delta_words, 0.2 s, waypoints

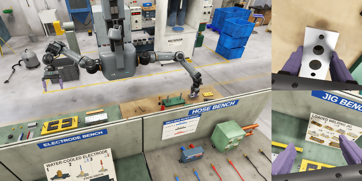R -603 667 884, 15 81 -57, -77 -26 -58, 94. L 628 1182 1377, 0 100 0, 34 0 -94, 56. Base. Camera 2072, -2 62 78, 100 3 0

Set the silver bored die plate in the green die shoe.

R right 1 L left 10 up 98 near 1 tipaway 0 close 10 B500500501
